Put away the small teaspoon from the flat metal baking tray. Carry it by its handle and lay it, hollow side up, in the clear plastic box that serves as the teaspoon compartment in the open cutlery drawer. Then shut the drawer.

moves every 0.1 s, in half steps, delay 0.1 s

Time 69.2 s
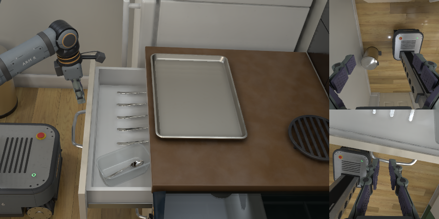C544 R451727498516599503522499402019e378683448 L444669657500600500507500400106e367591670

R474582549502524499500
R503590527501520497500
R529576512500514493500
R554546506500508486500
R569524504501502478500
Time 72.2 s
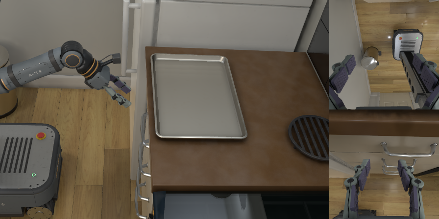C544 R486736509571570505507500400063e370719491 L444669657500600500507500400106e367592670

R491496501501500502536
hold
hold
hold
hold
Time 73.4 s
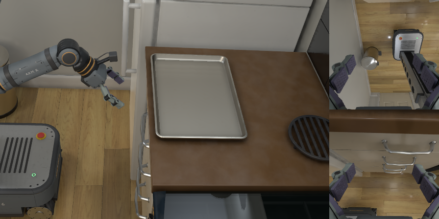C544 R484735509570571505507500400105e368718488 L444669657500600500507500400106e367592670

done
